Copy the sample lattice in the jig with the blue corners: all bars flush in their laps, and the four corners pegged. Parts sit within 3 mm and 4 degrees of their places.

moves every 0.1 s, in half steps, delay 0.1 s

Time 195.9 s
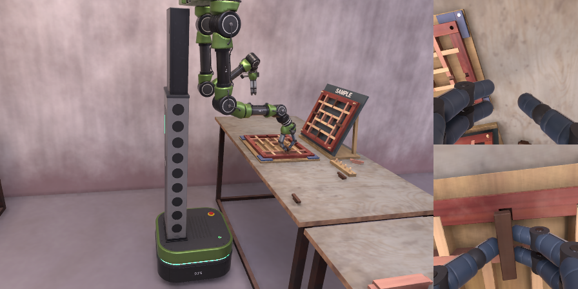C520 R609657683506600497403505477009t500487644i512513646m488513646e512587644 L565596785513599506505493600023t500521645i512480647m488481646e484587750

hold
hold
hold
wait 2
Rt500511496m500489496
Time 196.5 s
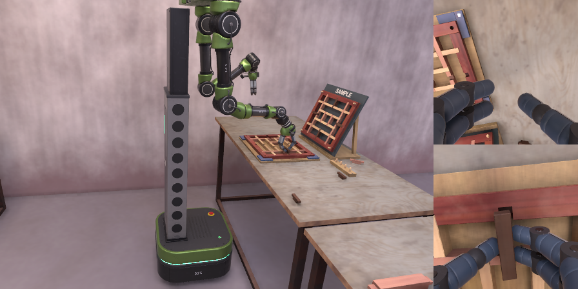C520 R609659684506600497403505477009t500487644i512513646m488513646e512587644 L565596785513599506505493600023t500521645i512480647m488481646e484587749

R499500497
hold
hold
hold
R498500499
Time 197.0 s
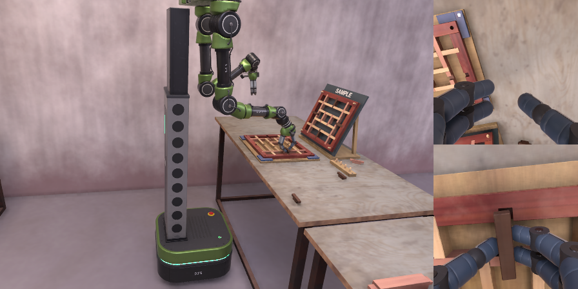C520 R609659683506600497403505477009t500486644i512512646m488513646e512587644 L565596785513599506505493600023t500521645i512480647m488481646e484587750

R498502499501502498500
R498504499
R498508499
R497508501
R498506504
